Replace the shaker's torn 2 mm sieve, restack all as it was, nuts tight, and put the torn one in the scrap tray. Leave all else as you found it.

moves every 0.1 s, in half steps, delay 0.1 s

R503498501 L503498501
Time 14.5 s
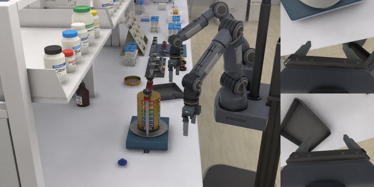C526 R547719763500600500540500592110e611620784 L553719613500600500540500592110e600613655

R503484501 L503484501
R503464501 L503462501
R503438501500508500500 L503432501
R504420500500522500460 L503410501
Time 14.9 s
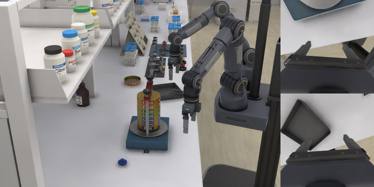C526 R547714763500600500541500591110e612619784 L553714613500600500540500592110e602612656

R503408501500532500460 L503392501500504500500
R503404501500536500460 L503386501500512500500
R503406501500538500470 L500386506500516500500
R501408502500538500500 L499388513500518500460
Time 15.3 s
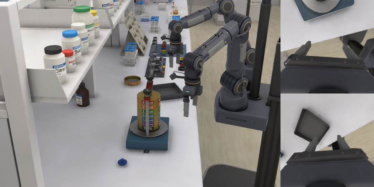C526 R547695763500600500560500580060e619615784 L553693613500600500545500590110e610609661

R500406504500540500500 L497386525500520500460
R500408506500540500500 L496392538500520500460
R497406508500538500500 L490404556500518500500
R494408513500538500500 L487416570502518499500
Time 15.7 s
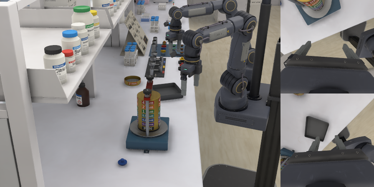C526 R546673764500600500582500557052e623613782 L552667621500600499558501582098e618608664

R488412520500538500500 L482432585502518499460
R483416526500538500500 L479444599500518500469
R478436532500532500500 L480462605500518500500
R475460536500526500500 L477476610500520500500
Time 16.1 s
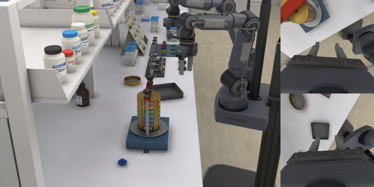C526 R543658767500600500593500536052e620614780 L548656637500600499567501575052e621608664

R481482529502516499500 L477488610502520499500
R493494514502508499500 L477496615502518499500
R501498504500502500500 L477498610503518501500
L478498612501518502500
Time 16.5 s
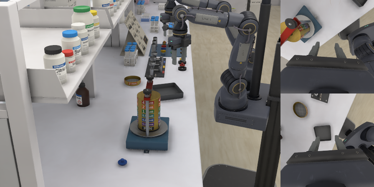C526 R540654772500600500597500526052e614617780 L542654660500600499576500565052e620609662

L478498612500518500500
L476500613502518499500
L476500613502520499500
L476500613503520501500
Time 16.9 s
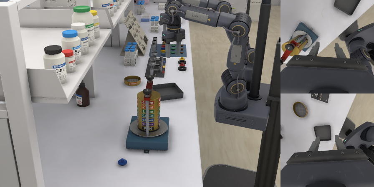C526 R540654772500600500597500526052e615617780 L537654683500600500584500554052e611610659

L477498610501518502500
L476498613501518502500e406520512
L477500615500520500500
R503500501 L477500610502518499500
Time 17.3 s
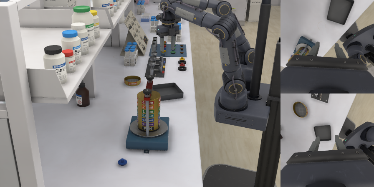C526 R540654772500600500597500526052e615617780 L531654707500600499591500542052e594613660

L479498610502518499500
L479498603501516502500
L484500588501516502500
L488500567501512502500
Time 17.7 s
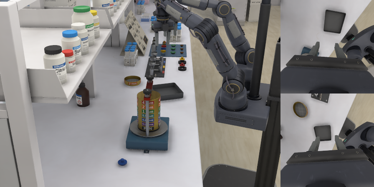C526 R540654772500600500597500526052e615617780 L526654731500600500596500529052e573619673

L493500542
L499498518500502500500
L501498504
hold
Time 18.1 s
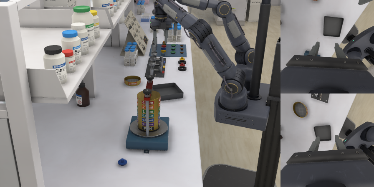C526 R540654772500600500597500526052e615617780 L524654736500600500596500526052e570621678

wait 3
R504498500 L506498498
hold
hold
L503498501
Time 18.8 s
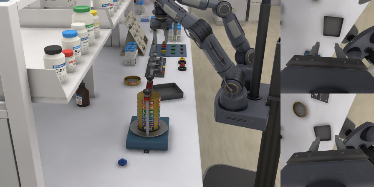C526 R540654772500600500597500526052e615617780 L525654736500600500596500526052e570621677

R503498501
B500501500
B500506503
B500515508
B499526513
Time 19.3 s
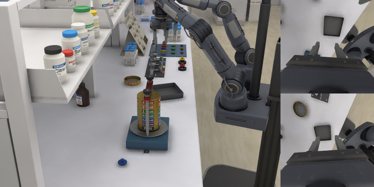C526 R539654771500600500596500527052e614617779 L524654735500600499596500527052e569621676

B499537518
B499547523
B499554526
B498561529
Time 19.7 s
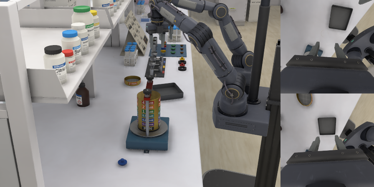C526 R531654749500600500595500532052e607617764 L518654712500600499595500532052e567621659

B497566532
B497569534
B497571535
B497570535
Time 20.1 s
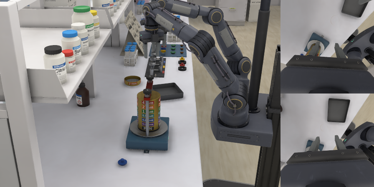C526 R520654711500600500591500541052e594617735 L510654673500600500591500541052e564621627

L503498501 B497569534
B498565532
B498561529
B498553526
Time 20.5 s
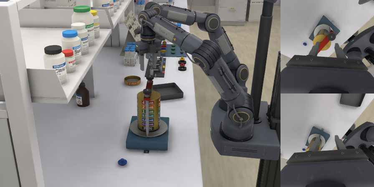C526 R512654672500600500587500549052e584617702 L506654634500600500587500549052e564621592

B499545522
B499536518
B499526513
B500514507
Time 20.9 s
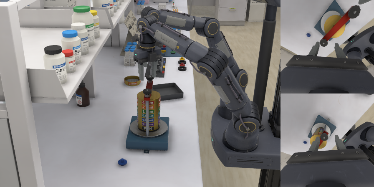C526 R509654647500600500584500554052e578617680 L505654609500600500584500554052e566621569

hold
hold
hold
hold
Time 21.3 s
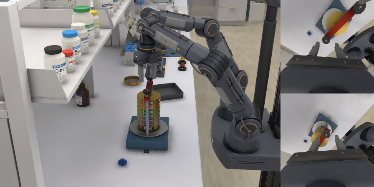C526 R508654645500600500584500555052e577617676 L505654606500600500583500555052e566621564

hold
hold
hold
R501528497 L501528497
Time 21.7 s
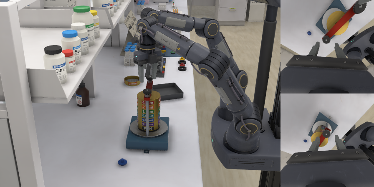C526 R508654645500600500583500555052e577617675 L505654606500600500583500555052e566621564

R501554491 L500554496
R501562493 L500560494
R504546499 L502546499
R503534503 L503536501
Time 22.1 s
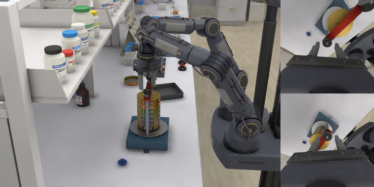C526 R508664643500600500584500555052e578617676 L505664605500600500583500555052e568621562

R503524501 L503524503
R503516501 L501514502
R503510501 L501508502
L503504501
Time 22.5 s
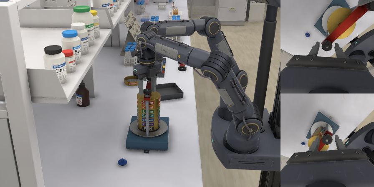C526 R508669643500600500583500555052e579616677 L505669605500600500583500555052e568621560

hold
hold
R503498501500500500467 L503498501500500500467
hold
hold
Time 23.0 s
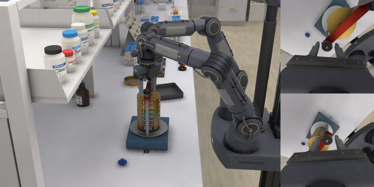C526 R508669643500600500584500555052e579616677 L505669605500600500583500555047e568621560

hold
hold
hold
R503498501500492500500 L503498501500494500500
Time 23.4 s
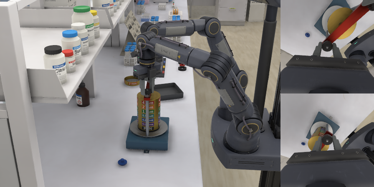C526 R508669643500600500584500555035e579616677 L505669605500600500583500555035e568621560

R503498501500454500500 L503498501500456500500
R503498501500414500500 L503498501500412500500
R503498501500390500500 L503498501500388500500
R503498501500392500500 L503498501500392500500
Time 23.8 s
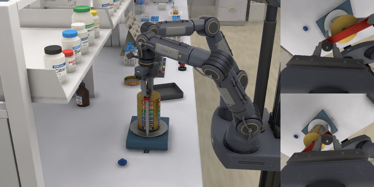C526 R508669643500600500554500584035e578616678 L505669605500600500554500584035e569620561

R503498501500432500500 L503498501500434500500
L503498503500474500500
hold
hold
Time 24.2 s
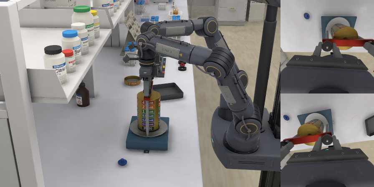C526 R508669643500600500517500599035e577617681 L505669605500600500517500599035e570619563

R503498501500454500500 L503498503498454501500e498500501
R503498501500416500500 L503498503498416501500
R503498501500434500500 L503498503500432500500
R503498501500474500500
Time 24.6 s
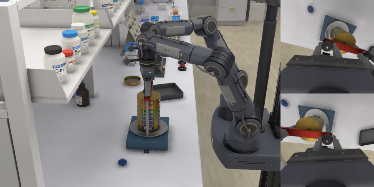C526 R508669643500600500481500598035e576617682 L505669605500600500481500598035e571618563

hold
hold
R503498501500500500513 L503498503498500501513
hold
L503498503500500500500
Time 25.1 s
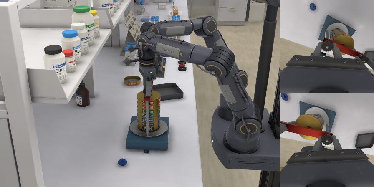C526 R508669643500600500476500597035e576617683 L505669605500600500476500597035e571618564

hold
hold
R503500503
hold
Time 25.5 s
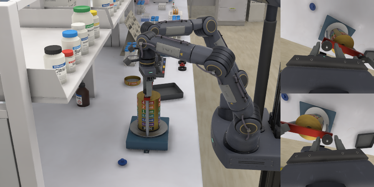C526 R508669643500600500476500597048e576617683 L505669605500600500476500597048e571618564

R500496511 L499498509
R501494519 L501496519
R513496521 L513496521
R525498518 L527496519
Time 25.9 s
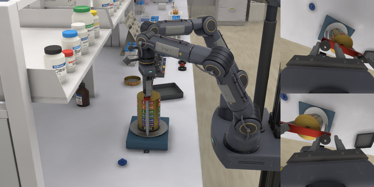C526 R508669645500600500476500597048e576617684 L504669606500600499476501597049e570618565

R528498527 L530496527
R523498536 L523496536
R509498544 L509496544
R494498543500502500500 L494496545
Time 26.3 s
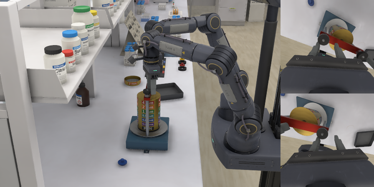C526 R513669649500600500475500597048e581614688 L510669610501600499475501597049e572617565

R479500534 L479498534
R473500524 L472498522
R467500509 L466500507
R464500495 L464500495
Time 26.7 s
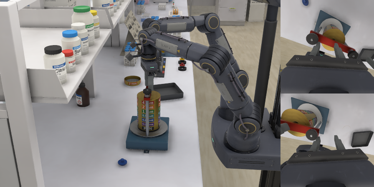C526 R509669656501600500476500597047e580615690 L506669618501600500476500597048e567619569

R465500488 L467500487
R468500485 L470500484
R477500479 L477498479
R486500469 L483498468
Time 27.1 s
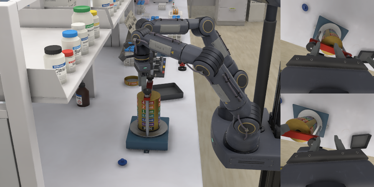C526 R502669655500600500476500597047e574618687 L499669616501600500476500597047e563621571

R498498462 L496498458
R509498458 L511500457
R522500463 L526500464
R534500471 L533500476
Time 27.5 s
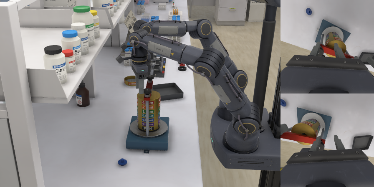C526 R500669648499600500477500597047e571620683 L497669609499600500476500597047e564621569

R547500488 L544500491
R548500507 L544498508
R539500517 L541496516
R533498517 L535496518e514496492
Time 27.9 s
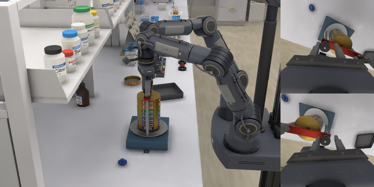C526 R508669645499600500476500597048e576617683 L504669606500600500476500597049e570618565

R528498527 L528496527
R521498537 L520496533
R509498544 L509496544
R494498545 L494498545
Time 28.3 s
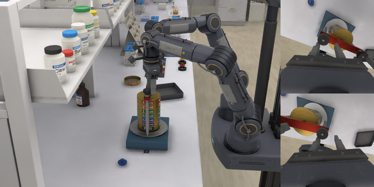C526 R513669649500600499475501597048e581615688 L510669610501600499476501597049e572618565

R480498536 L482498535
R475500523 L474500521
R468500511 L466500507
R464500497 L464500495
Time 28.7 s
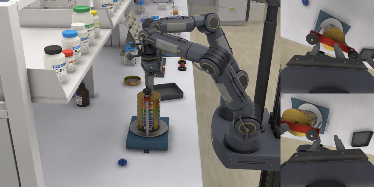C526 R510668656501600500476500597047e580615690 L506668618501600500476500597048e567619569

R465500488 L465500488
R471500486 L470500484
R476500477 L477498479
R485500467 L484498470
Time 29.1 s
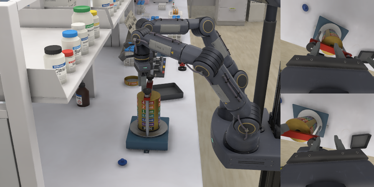C526 R502669655500600500476500597047e574618687 L499669616500600500476500597047e562622571

R498500462 L496498463
R510500460 L510500460
R523500465 L523500465
R534500471 L535500475
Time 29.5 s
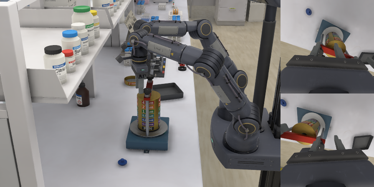C526 R500669648500600500477500597047e571620682 L497668609500600500476500597048e563621569

R544498487 L542500492
R547498505 L545498506
R541498516 L541498516
R535498518 L537498517
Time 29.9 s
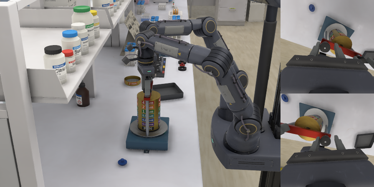C526 R508669645500600500476500597048e576618683 L504668606500600500476500597048e569619565

R527498526 L530498527
R520498535 L520498535
R508498542 L508498542
R494498545 L494498545
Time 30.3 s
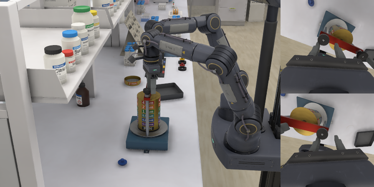C526 R513668649500600500476500597048e581615688 L510668610501600499476501597049e572617565

R481498538 L480498536
R473500524 L473500524
R465500510 L466500507
R464500495 L464500495
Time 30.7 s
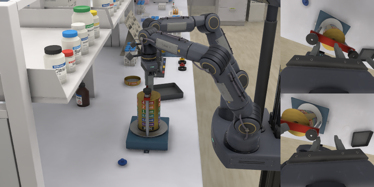C526 R509668656500600500476500597048e580615690 L506668618501600500476500597048e567619570

R468500489 L465500488
R471498486 L470500484e475516501
R476498477 L476500477
R485498467 L483498468
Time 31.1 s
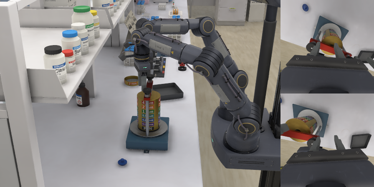C526 R502668655500600500476500597047e574618686 L499668616501600500476500597047e562622571

R497498460 L496500463
R509500458 L510500460
R523500465 L523500465
R533500474 L535500475
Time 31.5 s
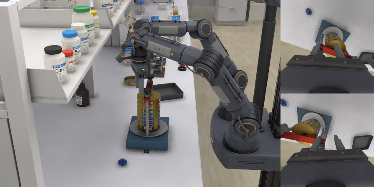C526 R500668648500600500477500597047e571620682 L497668609500600500476500597048e563622569

R544498487 L542500492
R546498503 L541498505
R529498501 L526498500
R513498490 L514498492
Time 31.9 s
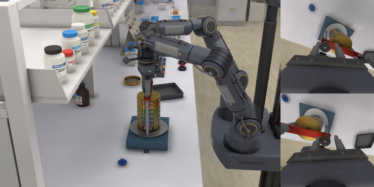C526 R508668645500600500476500597048e576618683 L504668606500600500476500597048e569619565

L504498490
R504498494
hold
R504498500500500500471 L504498500500500500471
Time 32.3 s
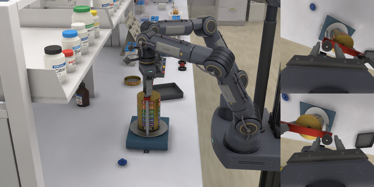C526 R508668644500600500476500597048e576617683 L505668605500600500476500597048e571618564

hold
hold
hold
hold
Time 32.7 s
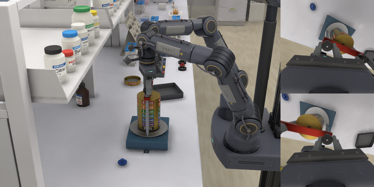C526 R508668643500600500476500597035e576617682 L505668605500600500476500597035e571618564

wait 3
R503498501500454500500 L501498502500454500500
R503498501500408500500 L501496502498408501500
R501496502500388500500 L503496501498388501500
R501496502500386500500 L503496501501386502500
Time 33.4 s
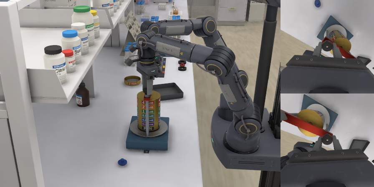C526 R508668643500600500439500579035e574618684 L505668605501600499439501579035e572617566

R503496501500388500500 L503496501501388502500
R503496501500394500500 L503496501500394500500e501498508
R503498501500432500500 L503496501500432500500
R503498501498474501500 L503498501500474500500
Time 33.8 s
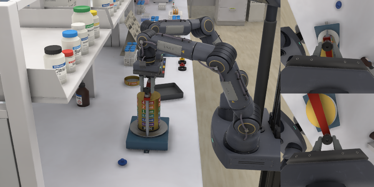C526 R508667643500600500402500521035e573619687 L505667605500600500402500521035e573616568

hold
R503498501500500500500
hold
hold
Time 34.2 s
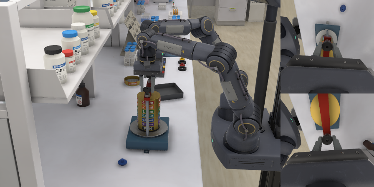C526 R508667644500600500400500510035e573619687 L505667605500600500400500510035e573616568

R503476501 L503476501
R509454505500502500500 L507454495500502500500
R532456520500514500500 L525456475500512500500
R561472538500526500500 L546470449500526500500
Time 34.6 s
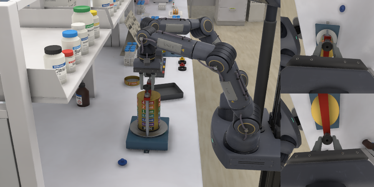C526 R508663644500600500401500510035e573619686 L505663605500600500401500510035e573616568

R581484552500534500500 L564484429500534500500
R587494556500534500500 L570494422500536500500
R588508559500536500500 L569506420498536501500
R588520558500536500500 L566518424500536500500
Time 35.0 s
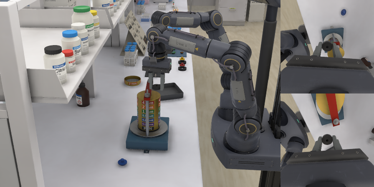C526 R523659653500600500405500531035e587612697 L516659592500600500405500531035e587613561

R578542550499538498500 L561540431499536498500
R564564541499536498500 L552562441499536498500
R544584530501536497500 L537582457500536500500
R530592520500536500500 L525594471500536500500
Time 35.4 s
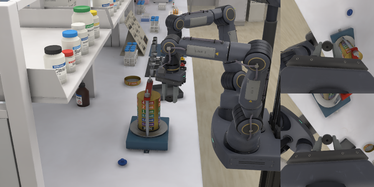C526 R538668663500600499417500555035e603609707 L528668577500600500416500555035e604611558

R518600512500536500500 L517602483498536501500
R509600505500534500500 L510600492498536501500
R504604500500536500500 L506602498500536500500
R502602499501536502500 L502604499500536500500
